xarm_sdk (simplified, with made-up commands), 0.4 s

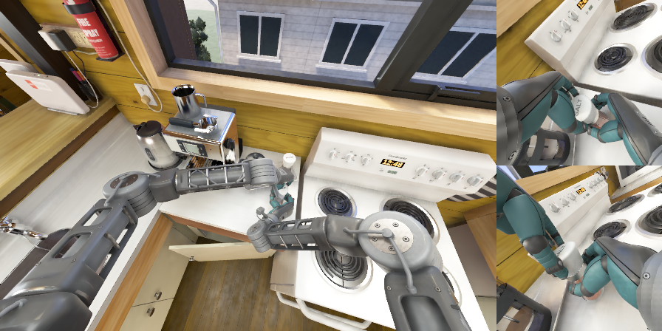R 567 -14 56, 85 31 -43, 35 -94 0, 35, tips 15 18 124, 21 65 125, 4 70 125, -12 73 121. L 564 -11 111, 0 0 -100, -81 58 0, 31, tips 9 -13 124, 18 -74 125, 6 -44 70, -10 -42 62. Base. Camera 229 22 713, 55 17 -82, 30 -95 0
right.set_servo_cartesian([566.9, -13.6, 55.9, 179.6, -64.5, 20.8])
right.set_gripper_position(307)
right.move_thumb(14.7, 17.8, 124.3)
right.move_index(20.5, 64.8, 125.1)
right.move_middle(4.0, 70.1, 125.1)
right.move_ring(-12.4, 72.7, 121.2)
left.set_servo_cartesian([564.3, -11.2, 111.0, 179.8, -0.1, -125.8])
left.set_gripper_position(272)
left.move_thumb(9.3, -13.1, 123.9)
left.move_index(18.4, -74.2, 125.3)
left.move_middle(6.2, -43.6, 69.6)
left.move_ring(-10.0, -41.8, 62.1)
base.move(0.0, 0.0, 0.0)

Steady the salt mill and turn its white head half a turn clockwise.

right.set_servo_cartesian([567.0, -13.8, 55.4, 179.6, -64.5, 20.8])
right.set_gripper_position(176)
right.move_thumb(14.9, 40.8, 119.3)
right.move_index(20.2, 53.4, 121.6)
right.move_middle(4.6, 62.7, 122.6)
right.move_ring(-12.2, 70.3, 120.8)
left.set_servo_cartesian([564.3, -10.9, 111.2, 179.7, -0.1, -125.8])
left.set_gripper_position(122)
left.move_thumb(7.2, -33.3, 121.4)
left.move_index(21.8, -54.9, 120.5)
left.move_middle(6.2, -43.6, 68.8)
left.move_ring(-9.9, -41.8, 61.8)
base.move(-0.2, 0.0, 0.0)
